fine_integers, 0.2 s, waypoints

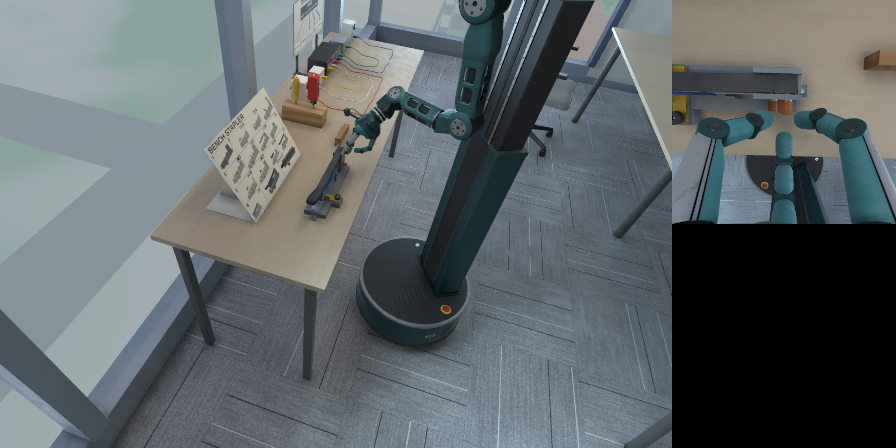R 331 -169 122, 33 -18 -93, -82 -55 -19, 20, tips 0 -22 152, 18 11 151, -10 6 147. Base. Camera 710 1037 1024, -19 -67 -72, -98 20 7
33131,-16916,12201,-26934,14902,-5978,1977,0,-2172,15194,1843,1064,15144,-1001,578,14733,0,0,0

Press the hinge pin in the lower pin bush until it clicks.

31935,-15341,14436,-27281,14956,-3609,5424,0,-3772,15294,3343,1864,15244,-3201,1778,15233,-6,0,-2
